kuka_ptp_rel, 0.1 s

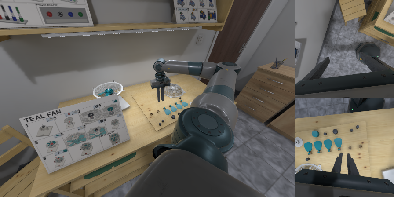R joints 92 98 -94 115 -88 95 -120, 342 -599 114, -12 2 -99, 68 73 -7, 19. L joints 14 116 5 110 121 -98 21, 378 531 386, 0 0 -100, 0 -100 0, 128. Torso joints 670. Base. Head -56 40. Camera 100 -71 605, 43 -63 -64, -83 -56 0

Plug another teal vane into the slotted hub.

R: PTP_REL {A1 -0.20, A2 0.98, A3 -1.12, A4 0.68, A5 -1.37, A6 -0.98, A7 -3.94}
L: PTP_REL {A1 -0.07, A2 0.02, A3 0.04, A4 -0.03, A5 0.01, A6 0.02, A7 -0.01}
